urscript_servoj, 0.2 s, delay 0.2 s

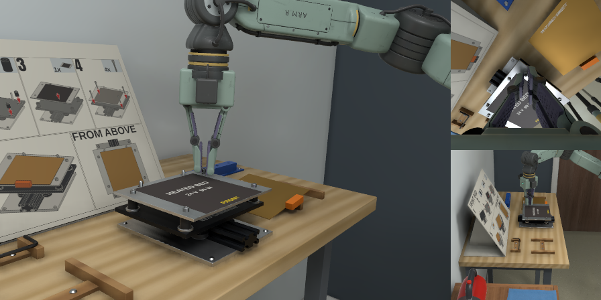R joints -17 114 -91 78 -67 93 108, 526 493 86, 0 0 -100, -21 -98 0, 7. Torso joints 584. Base. Camera -159 628 259, 95 -24 -21, -23 -97 5
servoj([-0.3019, 1.9828, -1.5941, 1.3653, -1.1672, 1.6291, 1.8877])
rq_move(241)
set_torso([0.584])
set_base([0.000, 0.000, 0.0000])

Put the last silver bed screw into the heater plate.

servoj([-0.2959, 1.9227, -1.5262, 1.3698, -1.2349, 1.6767, 1.7670])
rq_move(228)
set_torso([0.586])
set_base([0.000, 0.000, -0.0001])
